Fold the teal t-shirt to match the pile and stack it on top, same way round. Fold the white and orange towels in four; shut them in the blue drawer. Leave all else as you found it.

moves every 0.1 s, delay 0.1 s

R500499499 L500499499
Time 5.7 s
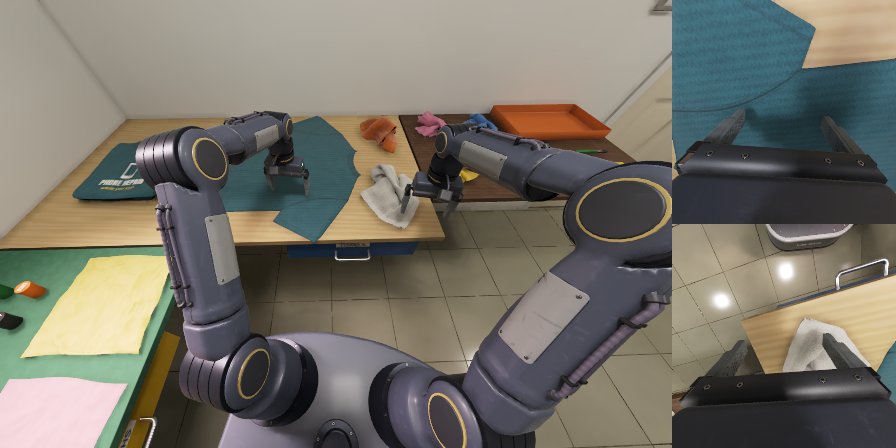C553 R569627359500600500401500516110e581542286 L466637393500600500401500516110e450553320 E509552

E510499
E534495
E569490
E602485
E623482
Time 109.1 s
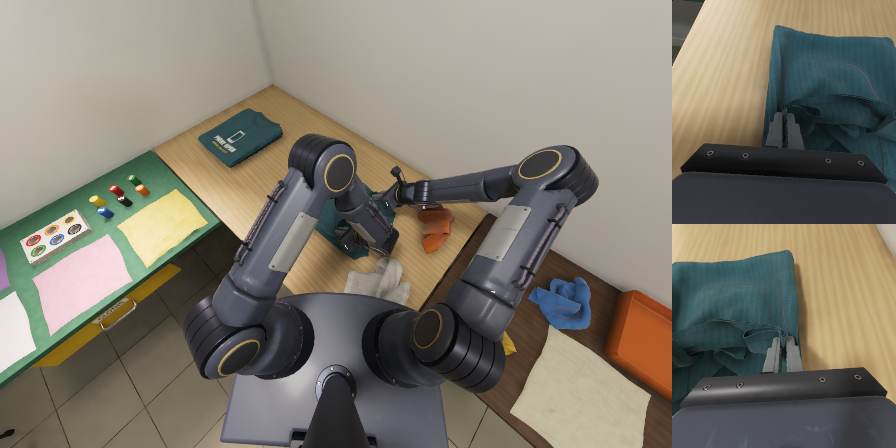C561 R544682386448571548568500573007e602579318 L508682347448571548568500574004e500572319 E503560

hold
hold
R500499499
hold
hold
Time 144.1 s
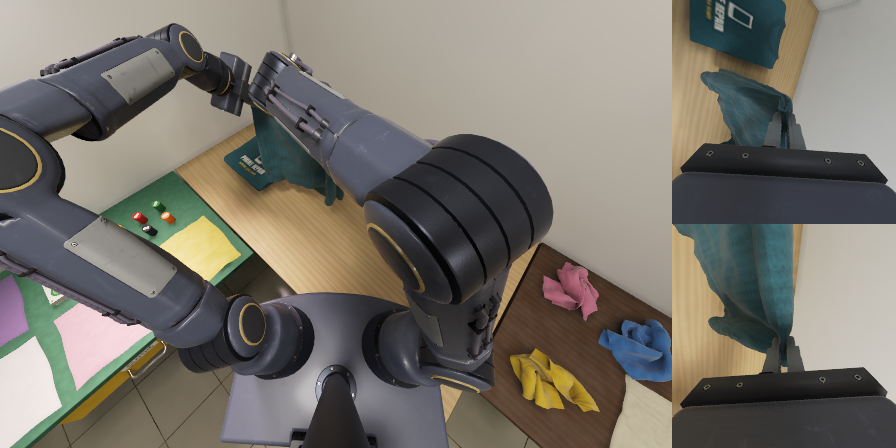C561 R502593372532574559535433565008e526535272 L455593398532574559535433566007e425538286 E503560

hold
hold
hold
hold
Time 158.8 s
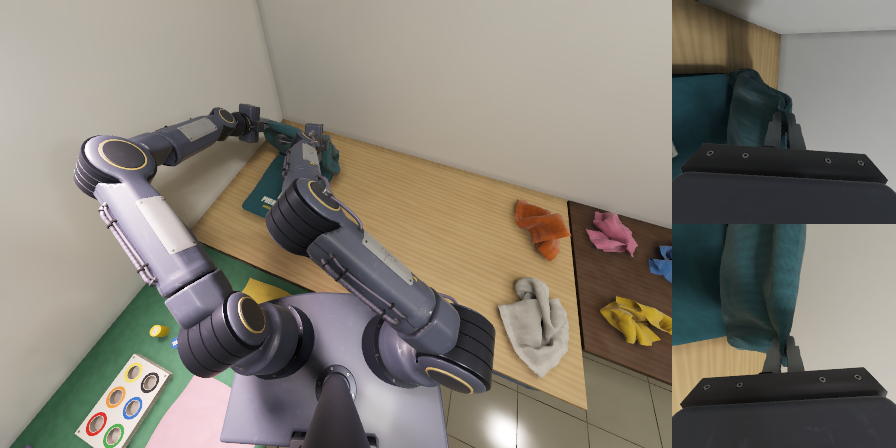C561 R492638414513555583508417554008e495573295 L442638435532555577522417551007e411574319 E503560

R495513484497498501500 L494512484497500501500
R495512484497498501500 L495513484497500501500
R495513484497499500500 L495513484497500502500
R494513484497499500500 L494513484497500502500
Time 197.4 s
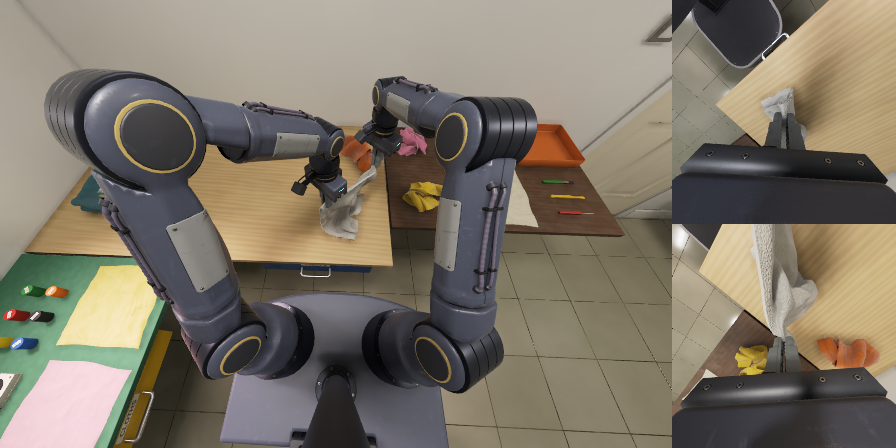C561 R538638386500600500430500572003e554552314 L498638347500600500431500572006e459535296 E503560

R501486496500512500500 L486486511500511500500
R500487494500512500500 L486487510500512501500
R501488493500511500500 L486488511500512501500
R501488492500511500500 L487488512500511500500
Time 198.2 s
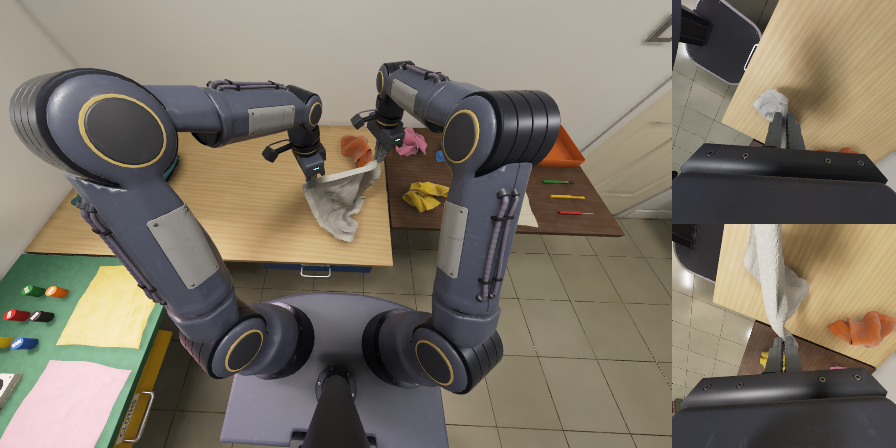C561 R539628381500600500458500591003e553546308 L487628358500600500458500591006e451536296 E503560

R500493490500511500500 L491494511501511500500
R500495491500511500500 L492494510500511500500
R500495491500510500500 L493495509500510500500
R499496491500510500500 L493496509500510500500
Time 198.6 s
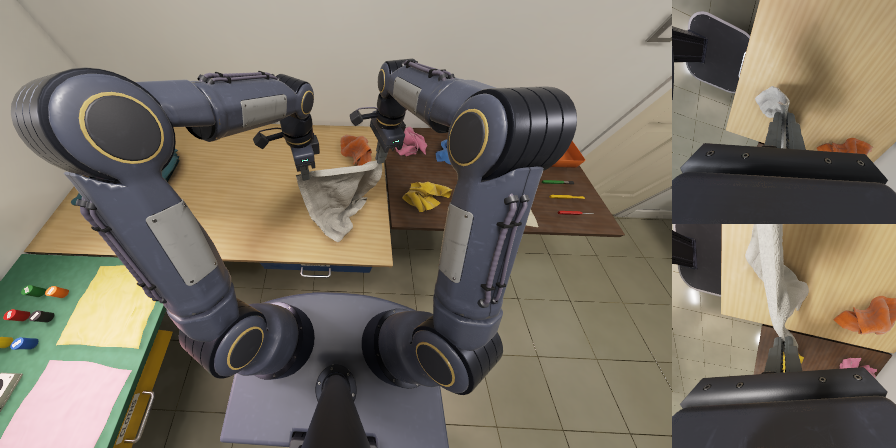C561 R538626378500600500473500596003e553544305 L483626362500600500473500596006e449537298 E503560

R499496490500510500500 L494496509500510500500
R498497490500510500500 L494497509500510500500
R498496490500509499500 L495497509501509500500
R498497489500510499500 L495497508500509500500
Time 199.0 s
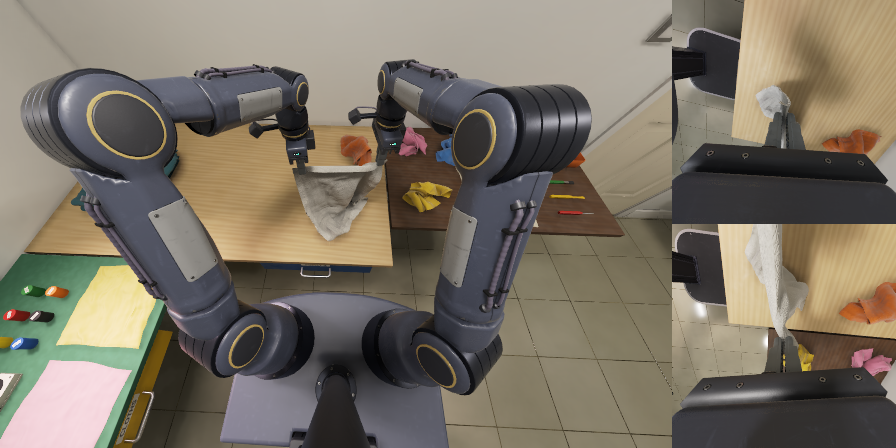C561 R538625374500600500486500599003e553541301 L481625366500600500487500599006e448538300 E503560

R498497489500510500500 L495497508500509501500
R498498489500510500500 L496498508500510501500
R498498489500509500500 L497498508501509500500
R498499492500506500500 L499499504500506500500
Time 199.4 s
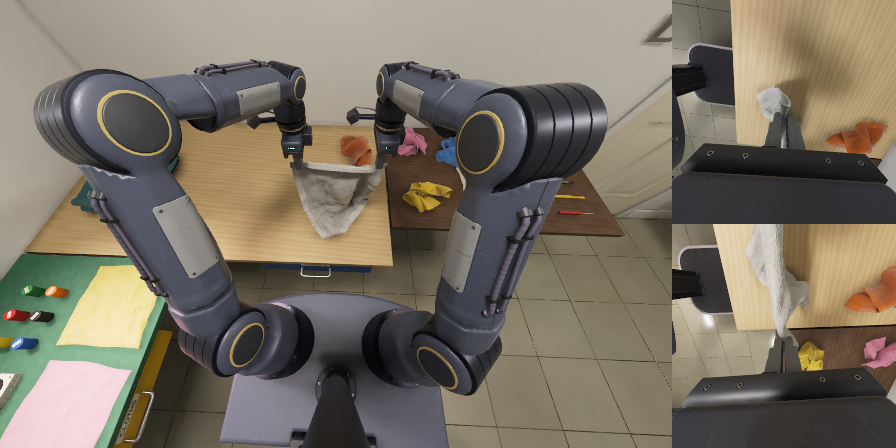C561 R537624370500600500500500600003e552539298 L479624370500600500500500600006e447540303 E503560

L499499501500502500500
hold
hold
hold
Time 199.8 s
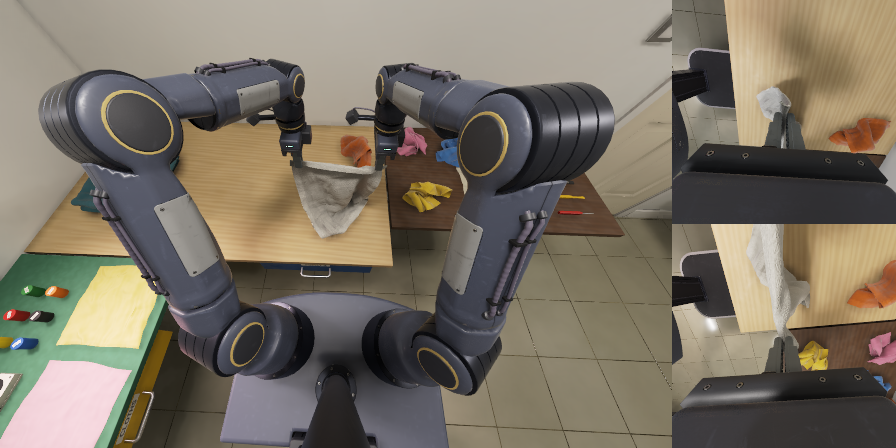C561 R536624369500600500504500600003e552538296 L478624371500600500504500600006e447540304 E503560

hold
hold
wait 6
R500492499502500500500 L499492499502500500500
R499485499503500500500 L498485499503500500500
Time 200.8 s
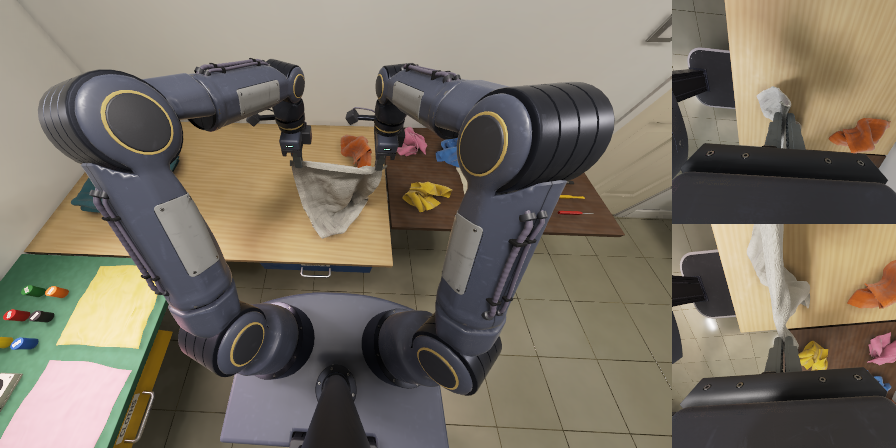C561 R536624369500600500504500600003e552539297 L478624371500600500504500600006e447540303 E503560

R498481498503500499500 L498481498504500500500
R498482499503500499500 L498482498503500500500
R498482500503500500500 L497482499503500500500
R498482500504501500500 L497482500503500500500
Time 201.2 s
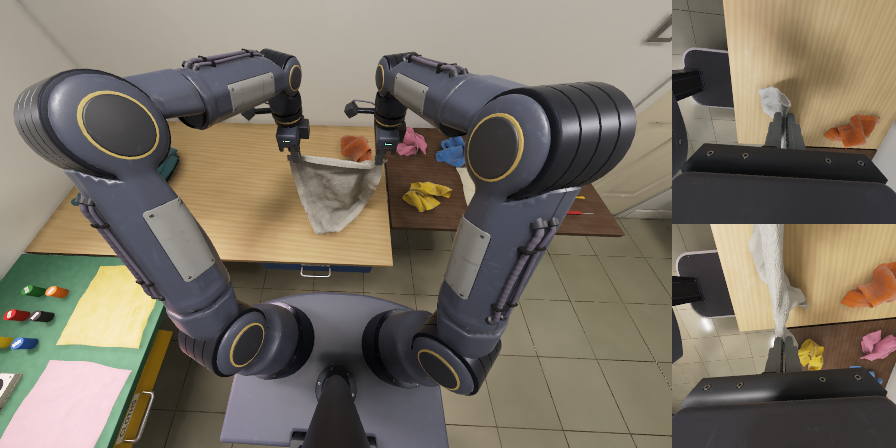C561 R535617369500600504503496600003e552537293 L478617371500600504503496600006e446538300 E503560

R498481499504501500500 L498481500504500500500
R497482499503500499500 L497481499504500500500
R497482499503500499500 L497482499503500500500
R498482499503500500500 L497482499503500500500
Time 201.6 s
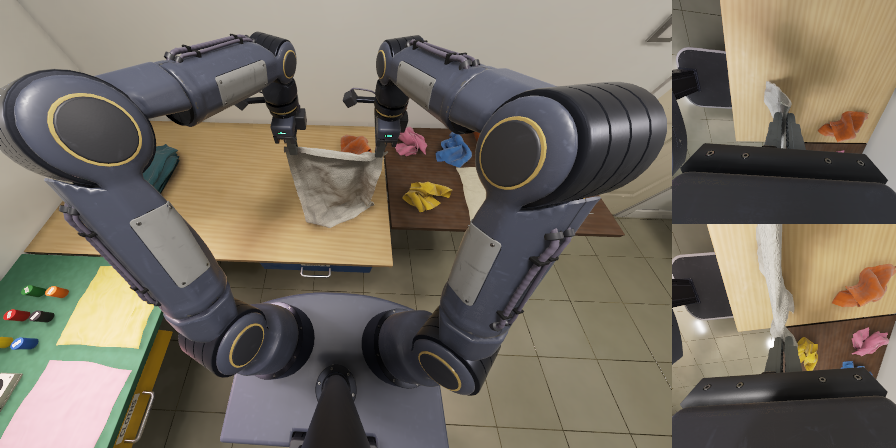C561 R534610369500600508504492600003e553535290 L476610371500600509503491600006e444536296 E503560

R498481499504500500500 L498482499503500500500
R498482499504500500500 L498481499504500500500
R498482499504500500500 L497482499503500500500
R498482499503500500500 L497482499503500500500
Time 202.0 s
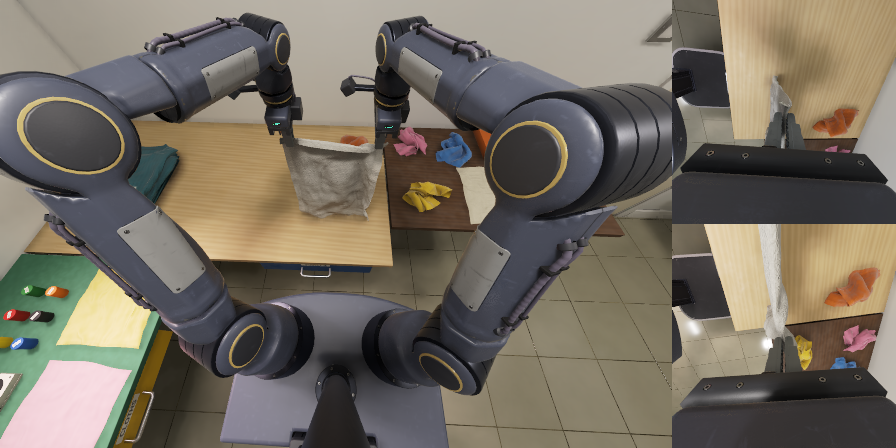C561 R533603369501599513504487599003e554533286 L475603371500599514503486599006e443535292 E503560

R498482499503500500500 L498482499503500500500
R498482499503500499500 L498482499504500500500
R498482499504500499500 L497483499504500500500
R497483499504500500500 L497483499503500500500
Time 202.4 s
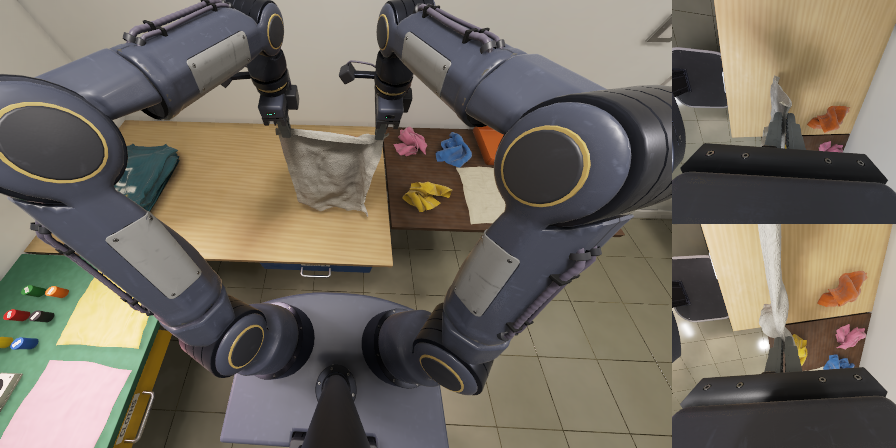C561 R532596369501598517504483598003e554532284 L474596372501598518503482598006e442534289 E503560

R499489499 L498489499
L500495499501500500500
hold
hold
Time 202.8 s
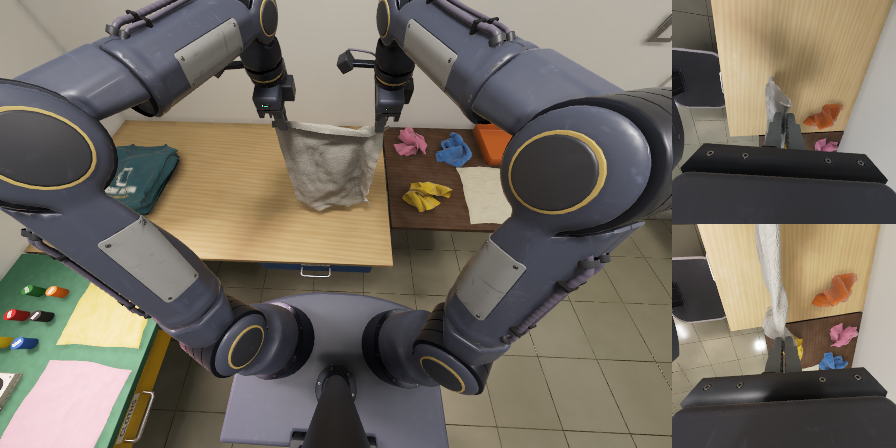C561 R531591369501598521504479598003e555532282 L474591372501598521503479598006e441534288 E503560

hold
hold
hold
L501499499
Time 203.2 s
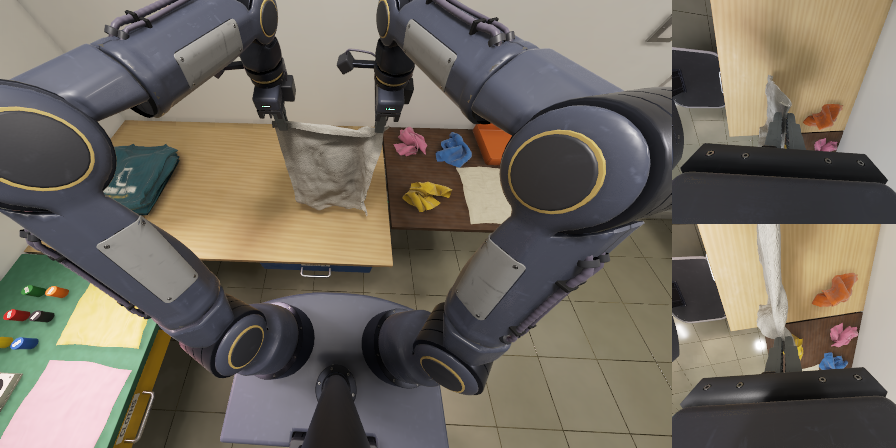C561 R531591369501598520504479598003e555532282 L474591372501598521503479598006e441533287 E503560

hold
hold
hold
hold
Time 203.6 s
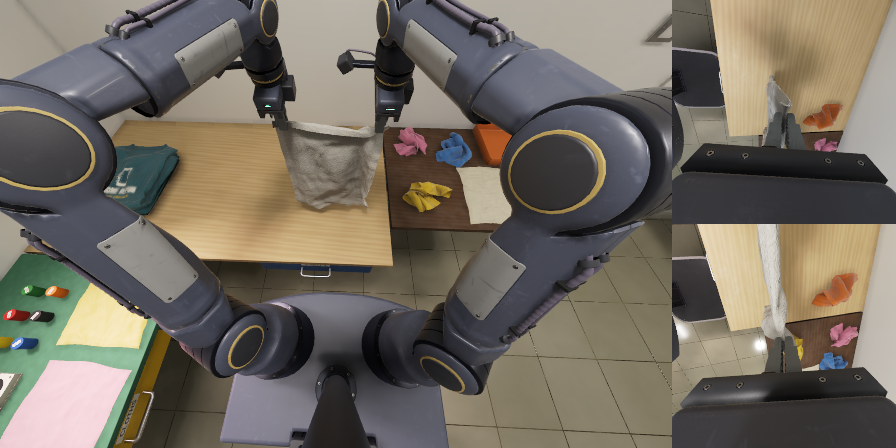C561 R531591369501598520504480598003e555532282 L474591372501598521503479598006e441533288 E503560

hold
hold
hold
hold
